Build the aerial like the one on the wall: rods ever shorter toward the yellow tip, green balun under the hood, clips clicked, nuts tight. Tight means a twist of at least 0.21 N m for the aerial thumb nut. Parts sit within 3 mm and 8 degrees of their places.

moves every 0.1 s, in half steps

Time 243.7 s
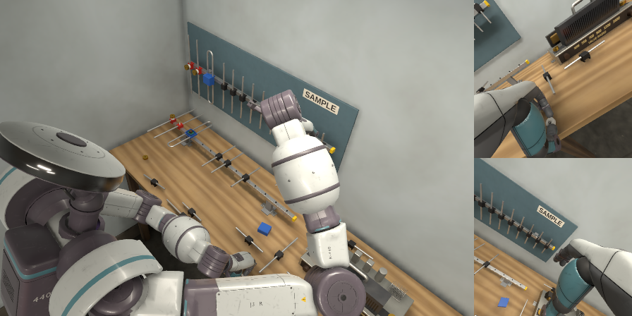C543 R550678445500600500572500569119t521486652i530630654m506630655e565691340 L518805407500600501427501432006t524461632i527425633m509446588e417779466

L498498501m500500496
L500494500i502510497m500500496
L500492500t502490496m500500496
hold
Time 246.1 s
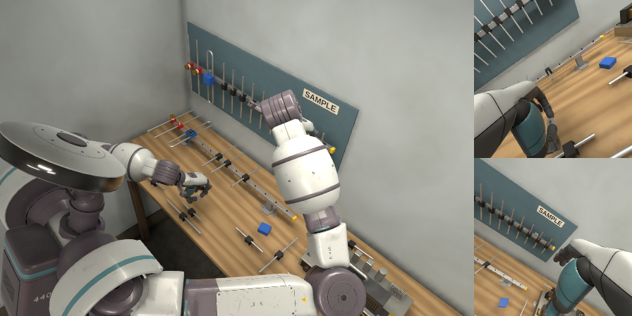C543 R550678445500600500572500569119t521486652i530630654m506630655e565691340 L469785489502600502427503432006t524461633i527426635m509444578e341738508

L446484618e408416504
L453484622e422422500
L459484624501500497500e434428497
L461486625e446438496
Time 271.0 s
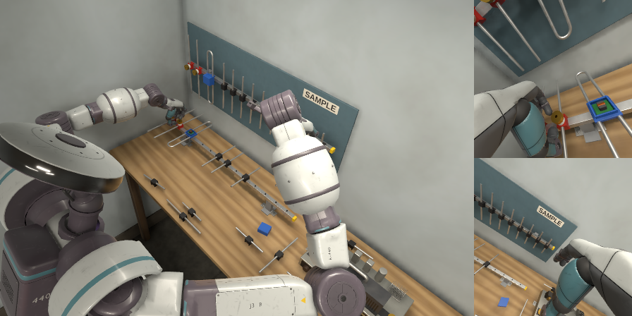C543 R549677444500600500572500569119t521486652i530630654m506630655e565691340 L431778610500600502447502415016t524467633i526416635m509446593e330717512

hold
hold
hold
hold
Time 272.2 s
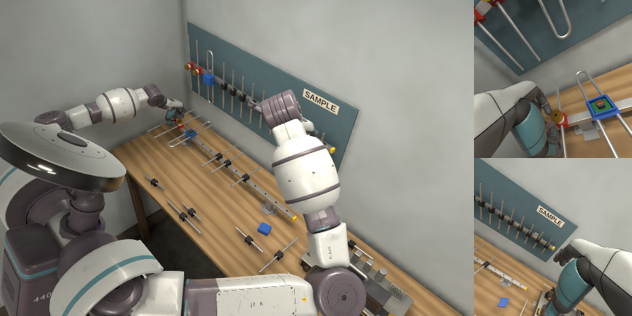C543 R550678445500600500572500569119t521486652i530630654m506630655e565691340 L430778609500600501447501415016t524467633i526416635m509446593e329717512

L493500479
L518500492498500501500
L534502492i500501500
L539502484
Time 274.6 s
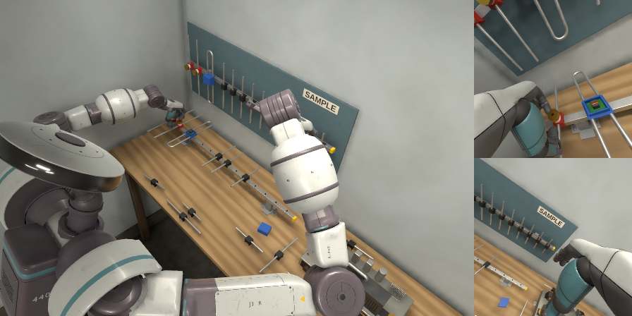C543 R549678445500600500572500569119t521486652i530630654m506630655e565691341 L432779606500600501448501415018t524467633i525413636m509446593e328717512

L529502471
L513498464i501504499
L511498474i501505499
L518498490
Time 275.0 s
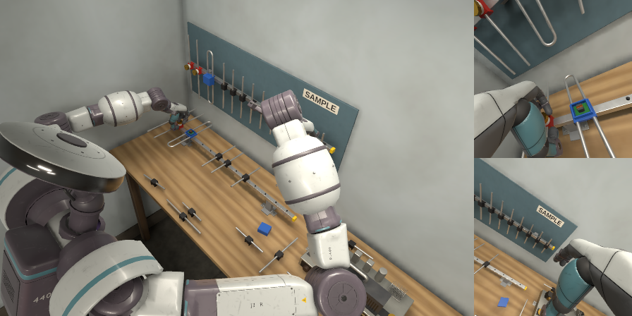C543 R550677444500600500572500569119t521486652i530630654m506630655e565691340 L437778600499600501447500415016t524468633i526416635m509446593e329718511

L528502525
L533502558i500499500e560514518
L514504548
L483498520
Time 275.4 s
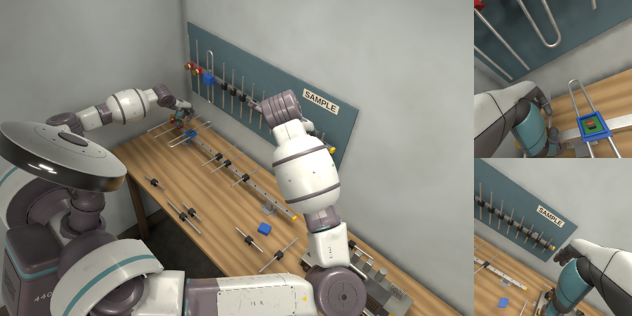C543 R550678445500600499572500569119t521486652i530630654m506630655e565691340 L441779609499600500447500415017t526468633i526417635m509446593e337720514

L463498509
L459498517t497500500
L469500530
L480502541t492497499
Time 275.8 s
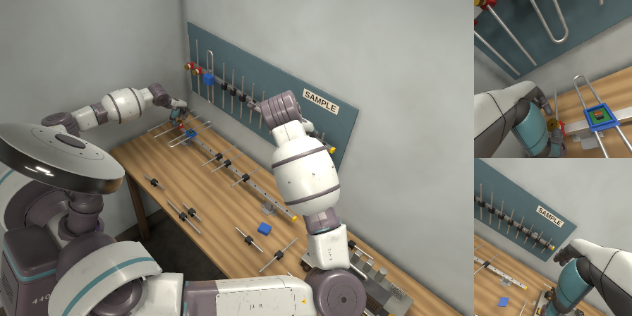C543 R550677444500600500572500569119t521486652i530630654m506630655e565691340 L435778610499600501448500415022t530473636i526416635m509446593e335719513

L483504537t491494497
L478504525t491491495
L475506482t497493496
L470500443t502499500
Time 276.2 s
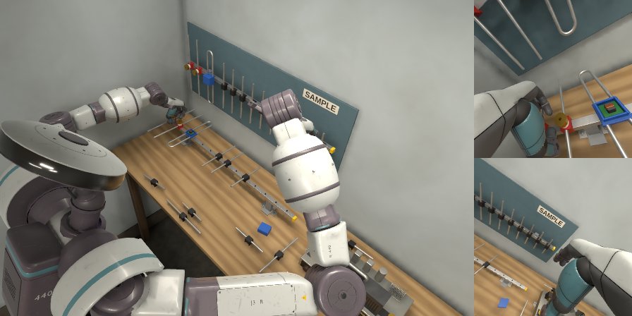C543 R550678446500600499572500569119t521486652i530630654m506630655e565691341 L431779613499600500447500415015t520466632i526416635m509446593e332718513

L488492446t503502501
L516494476
L534502492t502501501
L539506486
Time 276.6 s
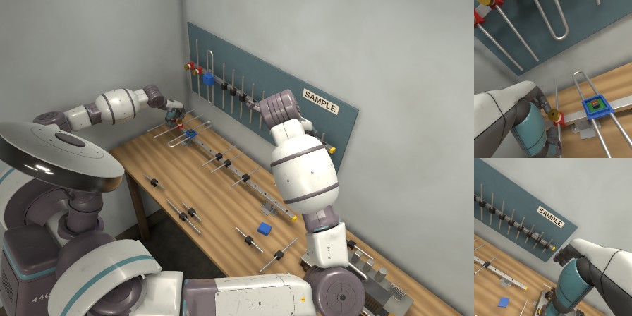C543 R549677445500600500572500569119t521486652i530630654m506630655e565691341 L432778606500600501448501415018t524467633i525413636m509446593e328717511

L530504472
L513498464i501505499
L501494471i500505499
Li500505498
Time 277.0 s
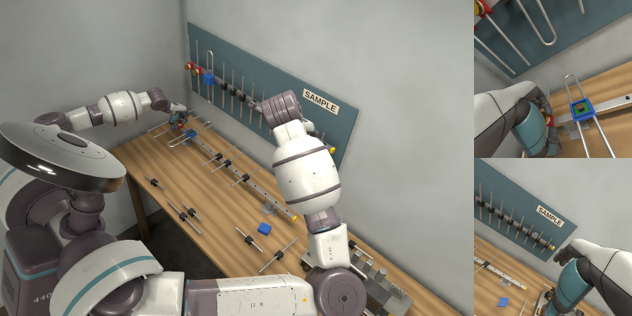C543 R550677444500600500572500569119t521486652i530630654m506630655e565691340 L436778600500600501447500415017t524467634i526415636m509446593e328718511

hold
hold
L508500503i500503499
L517500504
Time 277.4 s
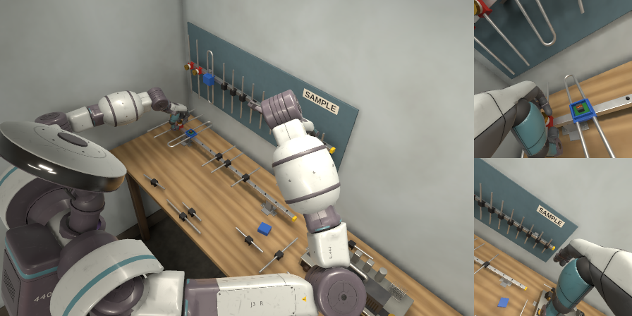C543 R550678445500600500572500569119t521486652i530630654m506630655e565691341 L437779601499600500447500415015t524467634i526418634m509446593e329718511

L510500520e521502509
L497500538i500499501
L485500537i500498501
L479502522
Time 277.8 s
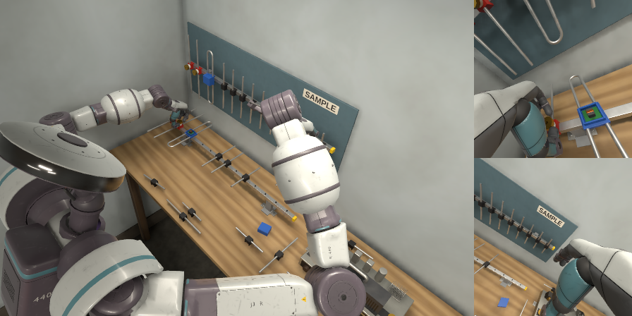C543 R550678445500600500572500569119t521486652i530630654m506630655e565691341 L436779607499600500447500415016t524467634i526417635m509446593e332719513

L482500510
hold
hold
hold
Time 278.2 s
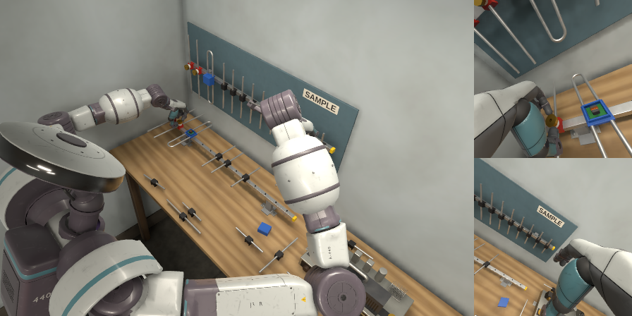C543 R550677445500600500572500569119t521486652i530630654m506630655e565691341 L434779608500600501447500415016t524467634i526416635m509446593e331718513

hold
hold
L500502500
L501502502
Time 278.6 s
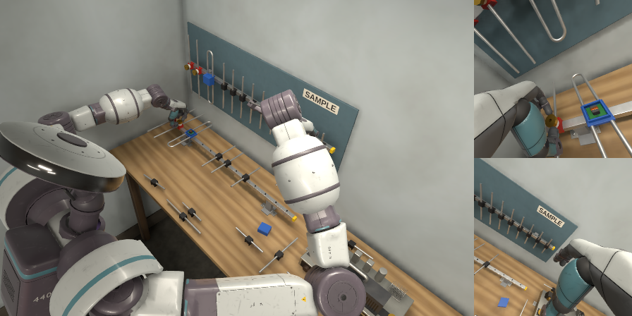C543 R550678445500600500572500569119t521486652i530630654m506630655e565691341 L434779608500600501447500415016t524467634i526416635m509446593e332718513

hold
hold
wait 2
Li500503500
L499500498i500505500
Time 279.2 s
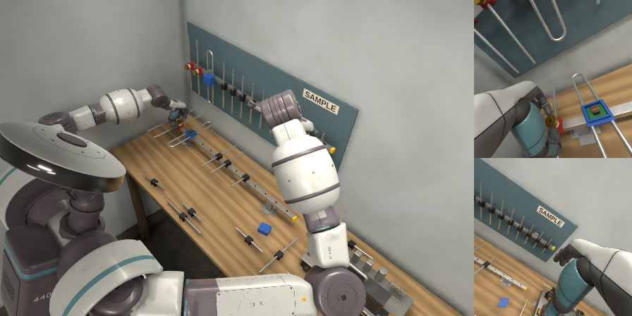C543 R550678445500600500572500569119t521486652i530630654m506630655e565691341 L435779608500600501447500415015t524468634i526418635m509446593e332718513

Li500505500
Li501505500
Lt500497499i501502499
Lt501488495i502510495m500500497
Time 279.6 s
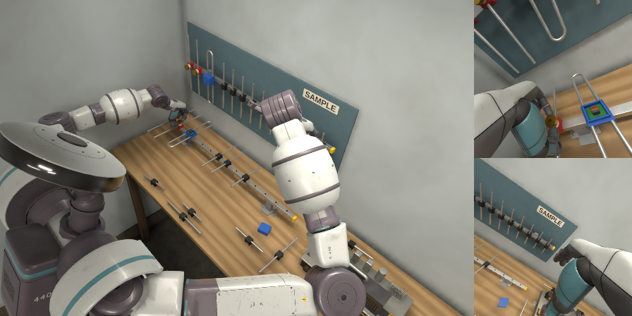C543 R550678445500600500572500569119t521486652i530630654m506630655e565691341 L435779608500600501447500415013t525467634i526422636m509446593e332718513

Lt502478490i504519489m500501496
Lt503473487i505525485m500500496
L500498500t502477490i503521488m500500496
Lt502478491i502520490m500500496
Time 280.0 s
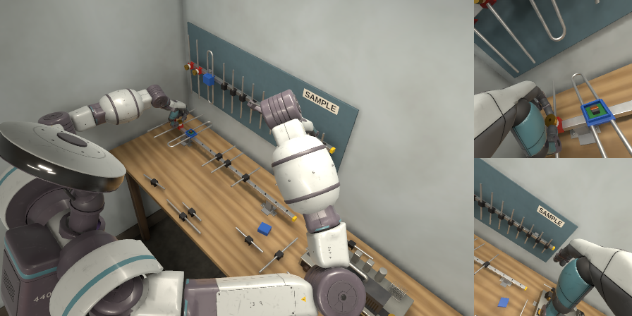C543 R550678445500600500572500569119t521486652i530630654m506630655e565691341 L434779608500600501447500415009t524463632i528423634m509446588e332718512

L500496500t502482493i502517492m500500496
Lt502484493i501516493m500500496
L500496500t502487495i502513495m500500496
Lt502488495i502512495m500500496
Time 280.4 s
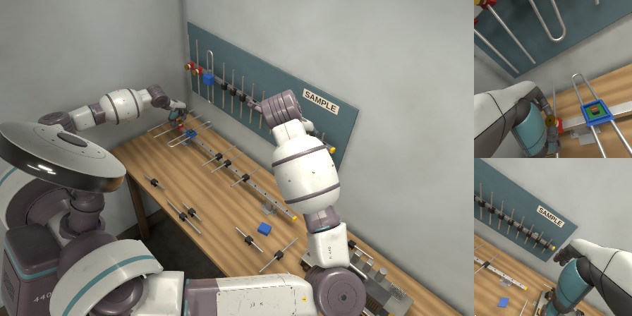C543 R550678445500600500572500569119t521486652i530630654m506630655e565691341 L435779608499600501447500415009t524464633i526423635m509446582e332718513

hold
Lt503486494i503514493m500499498
L501498502500506500500t503482492i504518491m500498498
L501498502500520500500t503479490i504520489
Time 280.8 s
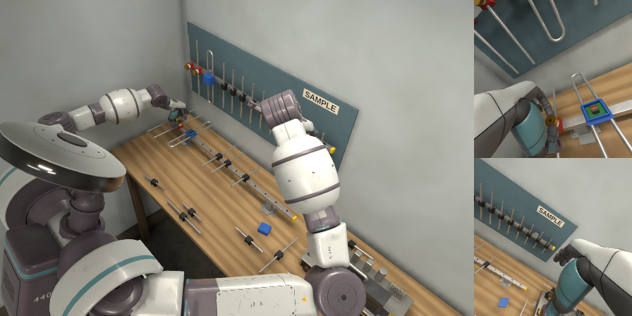C543 R550678445500600500572500569119t521486652i530630654m506630655e565691341 L434779608499600501444500417010t525464633i528423635m509444579e332718512

L503498501500532500500
L503498501500536500500
L503498501500536500500t501476488i502522487
L504498498500534500500t502474486i503524485
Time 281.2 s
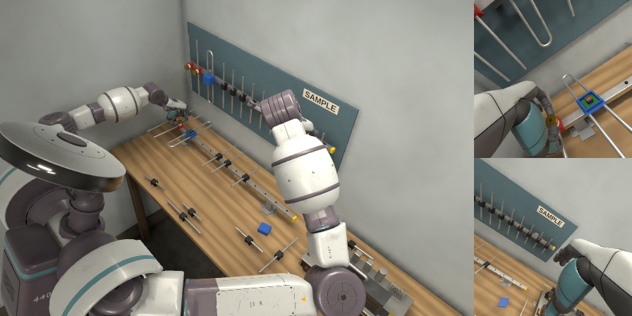C543 R550677445500600500572500569119t521486652i530630654m506630655e565691341 L435779608499600502426501433010t526464633i528423635m509444578e332718513

L504498498500530500500t502472485i503525484
L502498499498522501500t502473486
L502498499497516499500
L504496498500512500500
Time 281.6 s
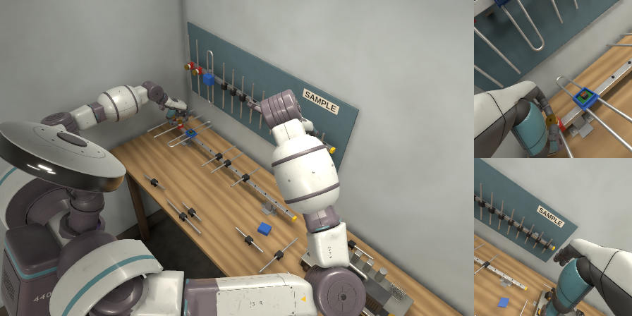C543 R550678445500600500572500569119t521486652i530630654m506630655e565691341 L435779608500600501417501445010t528463633i527423635m509444578e334719513

L504498498500512500500
L504498498498512501500
L504498498498514501500
L504498498500514500500
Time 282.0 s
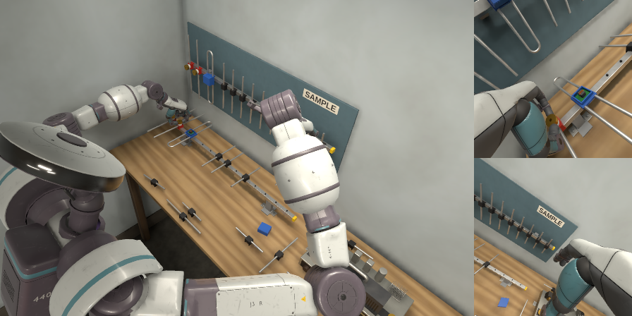C543 R550677445500600500572500569119t521486652i530630654m506630655e565691341 L435779609500600501412501452010t528464633i527423635m509444578e336720513

L504496498500512500500
L504498498500512500500
L504498498498514501500
L504498498498514501500e513496505
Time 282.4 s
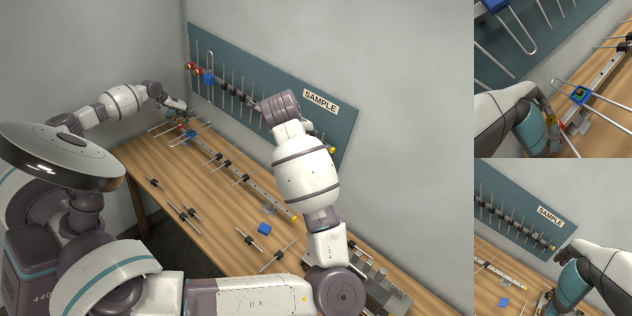C543 R550677445500600500572500569119t521486652i530630654m506630655e565691341 L435779609500600501409501459010t529464633i527423635m509444578e337721514

L504498498501518502500t498473486
L504498498501526502500
L504498498498528501500
L504498498498522501500
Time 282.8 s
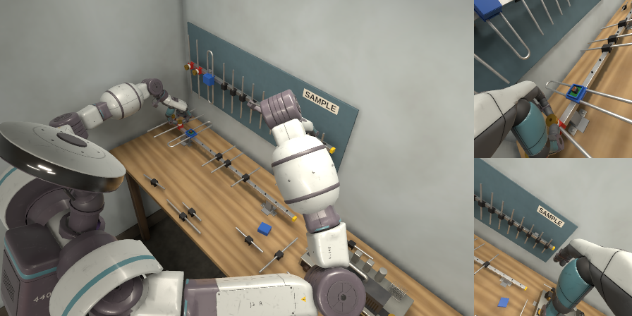C543 R550677445500600500572500569119t521486652i530630654m506630655e565691341 L435779609500600501404501473010t528463633i527423635m509444578e341721515

L504498498498516501500
L503498497500514500500
L500498500500498500500
hold
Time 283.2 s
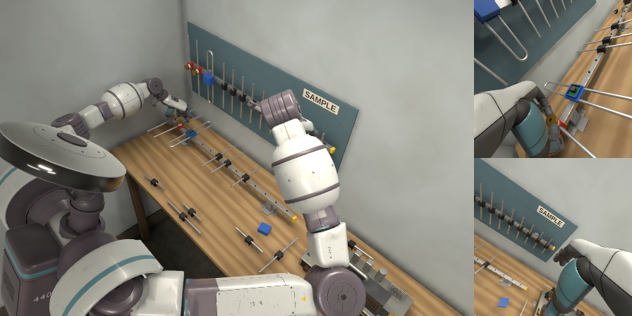C543 R550678445500600500572500569119t521486652i530630654m506630655e565691341 L435779609501600501402501478010t528463633i527423635m509444578e343721515

hold
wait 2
Lt498482492i503518491
L500494500t500496498i501505498
Lt500501500i501500500
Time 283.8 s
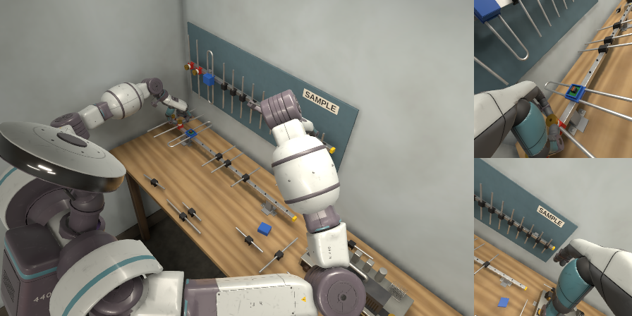C543 R550678445500600500572500569119t521486652i530630654m506630655e565691341 L435779609500600501403501476010t528464633i526423635m509444578e342721515

L500494500i500500499
L501492497t499500499i500500499
L499486498t499500499i500500499
L500468500t499503500i500497500
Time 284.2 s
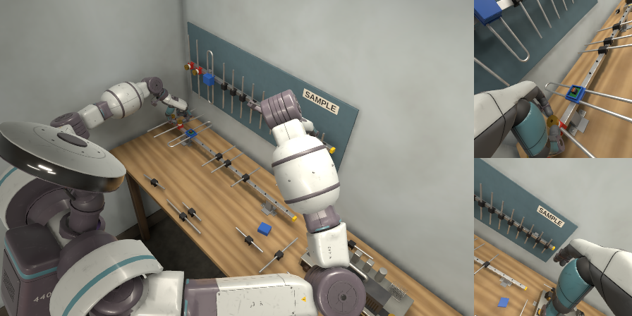C543 R550678445500600500572500569119t521486652i530630654m506630655e565691341 L435777609500600501403501477013t528466633i526421635m509444578e342721515

L504450494t498507501i499493499m500501505
L524450468t497504500i499494500m500502509
L542460441t497500499m500502509
L553474424m500500508e474488496
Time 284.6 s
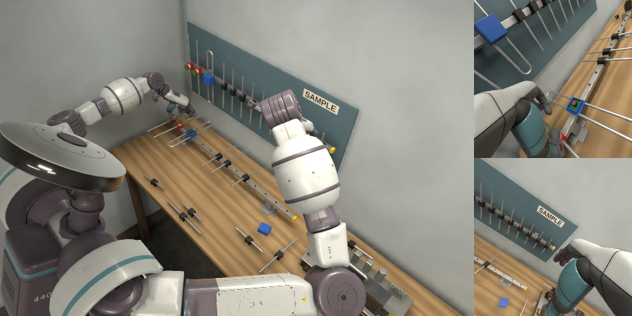C543 R550678445500600500572500569119t521486652i530630654m506630655e565691341 L440768602500600501403501477020t525470633i525415635m509446587e339718515

L554482423m500499506
L549490432
L541494444
L524496468
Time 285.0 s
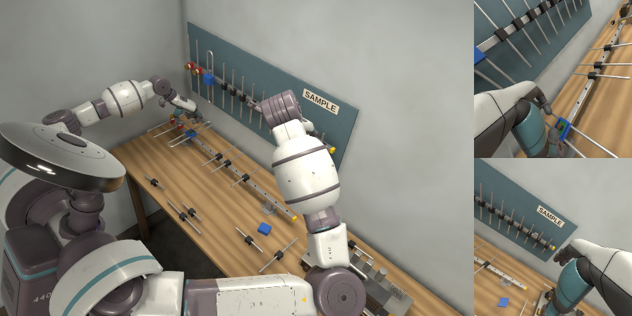C543 R550678445500600500572500569119t521486652i530630654m506630655e565691341 L450765588500600502403500477019t525469633i525415635m509445592e336717514

L509498490
hold
hold
hold
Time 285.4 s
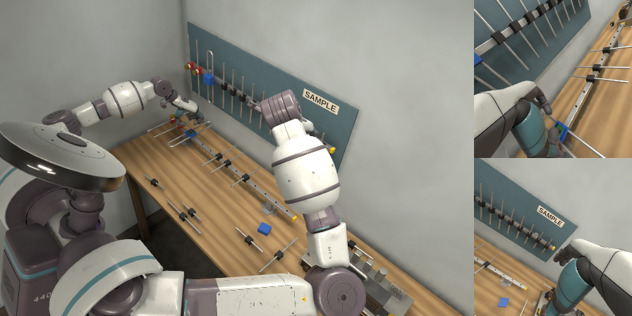C543 R550678445500600500572500569119t521486652i530630654m506630655e565691341 L451765586500600501403501477019t525469633i525415635m509445592e336717514

hold
L500502500
hold
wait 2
Lt500500502i500499503
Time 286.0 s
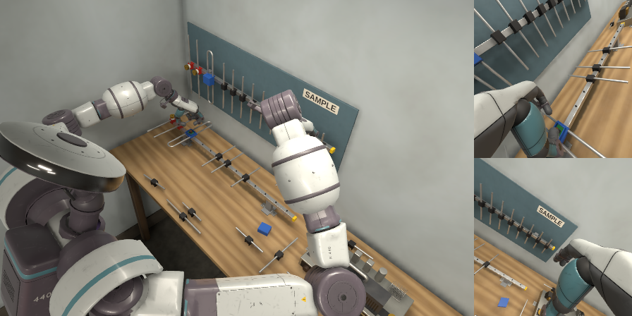C543 R550678445500600500572500569119t521486652i530630654m506630655e565691341 L451765586500600501403501477019t525469633i525415635m509445592e336717514

Lt500506510i498490512
Lt500523519i496474518
Lt499536517i497465514
Lt498534508i499471504
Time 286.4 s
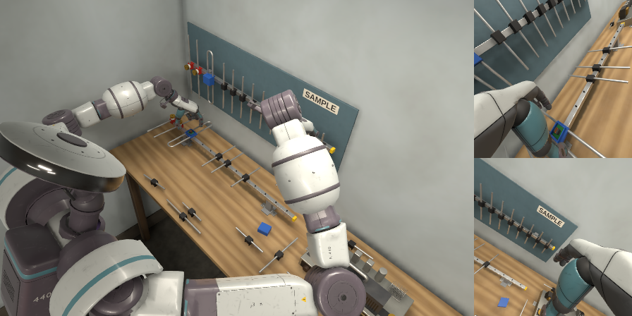C543 R550678445500600500572500569119t521486652i530630654m506630655e565691341 L451765586500600501403501477056t524492652i521386655m509445592e336717514

Lt497520500i500484498
Lt498510498
Lt499504499
hold
L501502497t500494501i500502500
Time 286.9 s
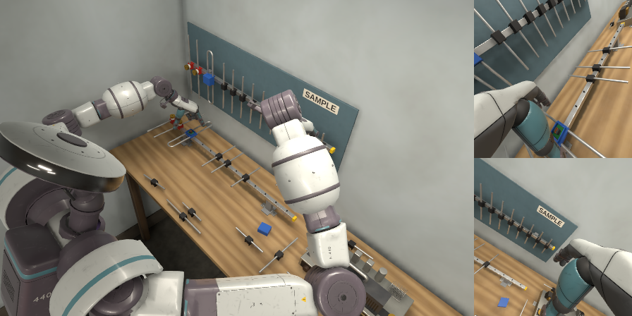C543 R550678445500600500572500569119t521486652i530630654m506630655e565691341 L451765586500600501403501477084t521514652i521373654m509445592e336717514

L517502478500496500500t500491501i500506501
L536504452500492500500t500489501i500508501
L555506425502490499500t500490500i500506499
L567506407502488499500t500490500i500504498e502504499
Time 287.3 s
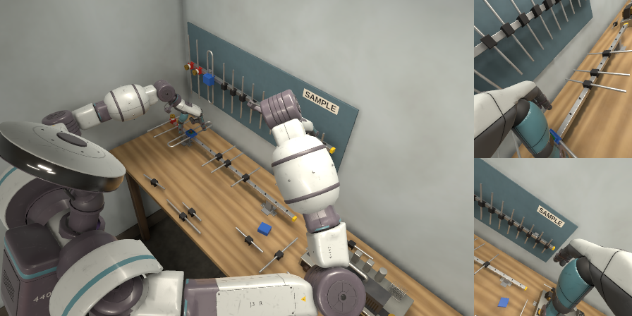C543 R550678445500600500572500569119t521486652i530630654m506630655e565691341 L458766577501600502404501472066t522501653i522385657m509445592e335718514

L574508397500484500500t500489500e512508502
L577508394500482500500t500489500i500504499e523518503
L579512393500482500500t500489500i500507500e534528503
L578508396500482500500t500491500i500509500e545532503
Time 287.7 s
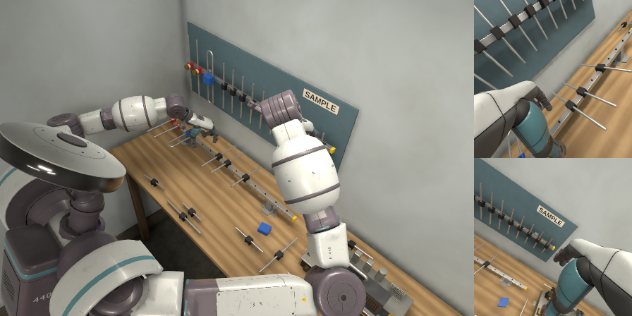C543 R550678445500600499572500569119t521486652i530630654m506630655e565691341 L474768555500600502408501461049t522488653i522392655m509445592e340722514

L580508395499480498500t500497500i500510500e555536503
L579510393499478498500t500498500i500505500
L577510394502478499500i500503500
L577508394502478499500t501484498i502516498m500501498
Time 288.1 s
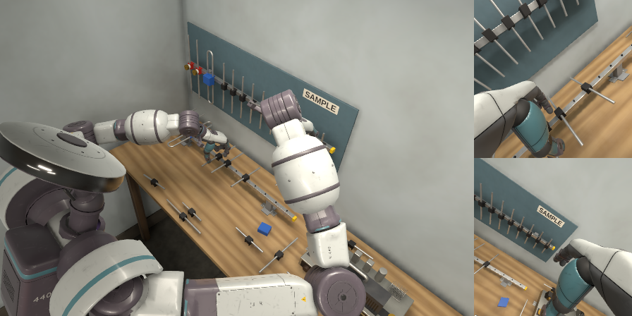C543 R550678445500600499572500569119t521486652i530630654m506630655e565691341 L488769535501600502414501449041t522484653i522400655m509445592e353730514

L579508393500478500500t500499500i500502500m500500501e595546493
L580508395500478500500i499497500e604544489
L580508395500478500500e611546481
L579510393500478500500e615546475
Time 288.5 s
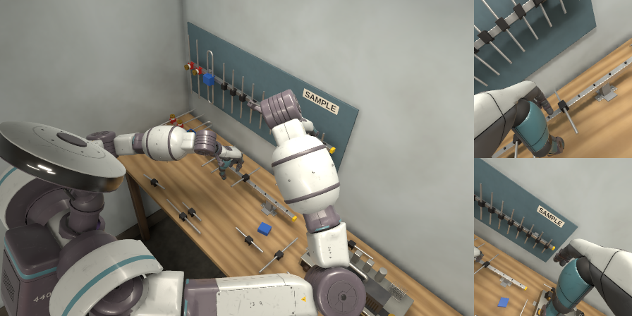C543 R550677445500600499572500569119t521486652i530630654m506630655e565691341 L505771513501600502424502435036t522481653i522403654m509445593e374741512

L577510394502478499500e619542469
L577510394503480501500e623538461
L579510393501480502500e626534454
L579510393500482500500e625530445
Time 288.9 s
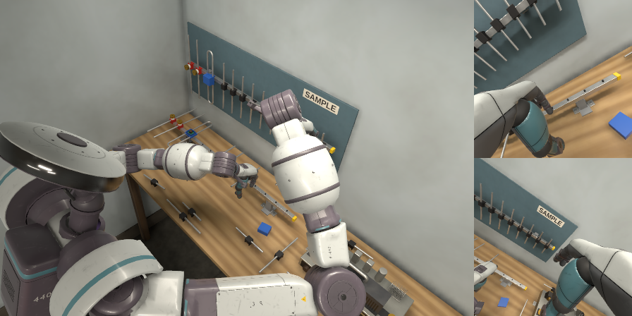C543 R550677445500600499572500569119t521486652i530630654m506630655e565691341 L523773487501600503436502423038t522482653i521402654m509445593e400749503

L577516394500482500500e618528440
L575524399502484499500e610524436
L564538415502486499500e587524438
L547552432502490499500e559526445
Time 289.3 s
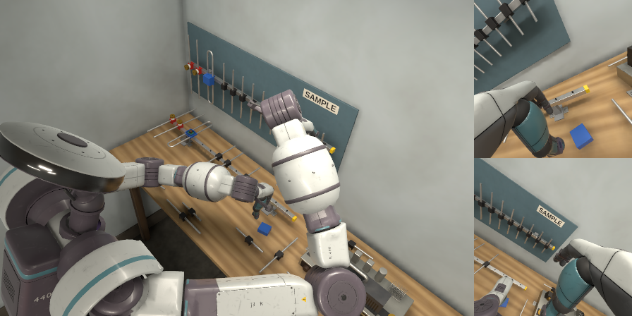C543 R550678445500600499572500569119t521486652i530630654m506630655e565691341 L539778466500600503446503416038t522482653i521402654m509445593e423754490

L527556461500492500500e529526462
L512554482e508522477
L503534497
hold
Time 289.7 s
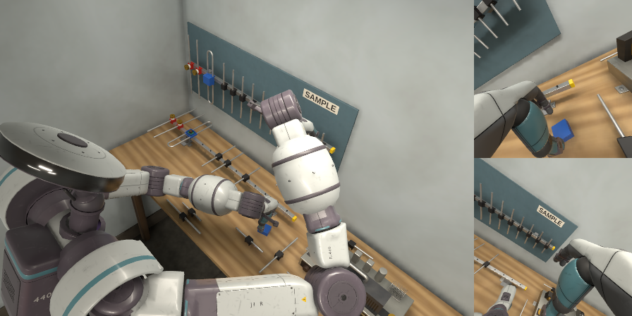C543 R550678445500600500572500569119t521486652i530630654m506630655e565691341 L543788460500600503449503414038t522482653i521402654m509445593e426759484

hold
hold
L501522497t500498500i500501500
L501544497501498497500t499494500i500505500
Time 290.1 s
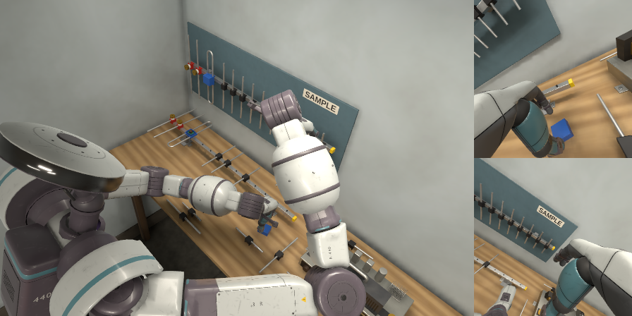C543 R550677445500600500572500569119t521486652i530630654m506630655e565691341 L543790460500600503449503414038t522482653i521402654m509445593e426759484

L501548497
L500534500t500496500i500505500
L500518500t500496500i500504500
Li500504500
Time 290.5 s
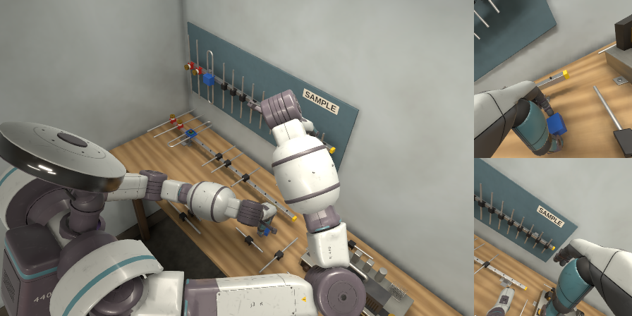C543 R550678445500600500572500569119t521486652i530630654m506630655e565691341 L543798460501600504450504413030t521476653i522407654m509445593e424763482

L500500500t500496500i500504500
Lt500496500i500504500
L500500500t500496500i500504500
Lt500496500i500504500
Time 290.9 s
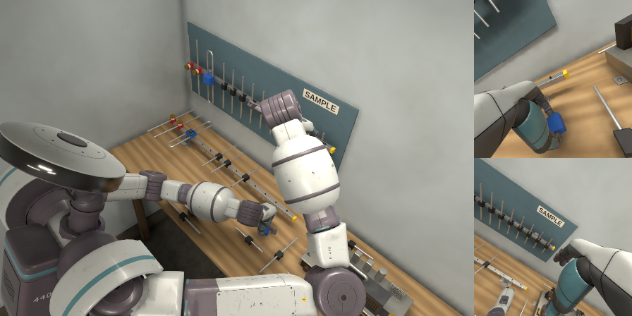C543 R550678445500600500572500569119t521486652i530630654m506630655e565691341 L543798460501600504450504413023t521472653i522412655m509445593e424763482

Lt500499500i500501500
L500496500t501485497i502514497m500500497
L500478500t503470491i505529491m500501496e506486508
L498456501t505460485i507539485m500501496
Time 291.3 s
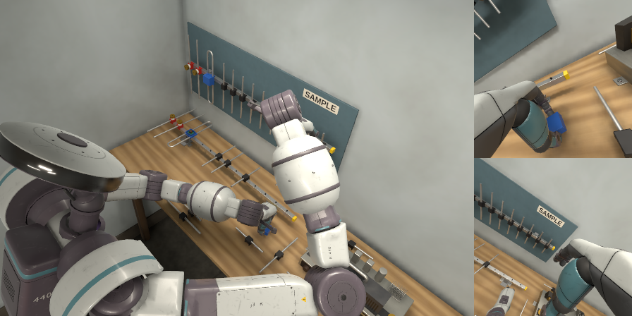C543 R550678445500600500572500569119t521486652i530630654m506630655e565691341 L543797460501600504450504413019t521469653i522414654m509445592e424762483

L494430507501502502500m500500496
L489416515501504502500t505460485i507540484m500500496
L475406539503504501500m500500496e489460541
L454418561503504501500m500500496e467458555
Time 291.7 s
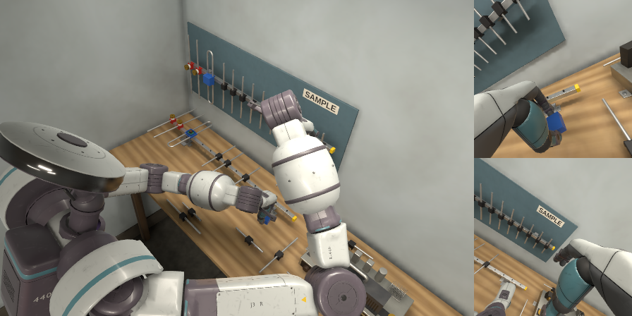C543 R550678445500600500572500569119t521486652i530630654m506630655e565691340 L540779464501600505448505415017t521468653i522415654m509446586e424756488

L440440584503504501500e439466561
L430466597501504502500m500500496e418476558
L428482602503504501500e406478555
L426490603503504501500m500499497e399478549
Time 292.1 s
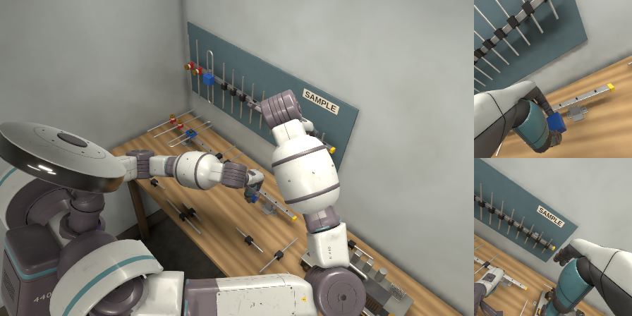C543 R550678445500600500572500569119t521486652i530630654m506630655e565691341 L526770483501600507446506416017t521468653i522415654m509446581e408750501

L426494603503506501500e397476543
L426494603503506501500e394472538
L425496601503504503500e397470533
L426494603504504500500e397466528
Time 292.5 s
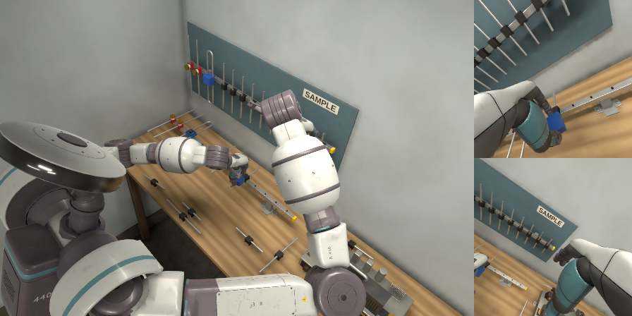C543 R550677445500600500572500569119t521486652i530630654m506630655e565691340 L511769505500600509442508419018t521468653i522415654m509445580e386744509

L427496600504506500500e395466524
L428494602504506500500e397464519
L426494603504506500500e401462513
L426494603503506501500e404462510
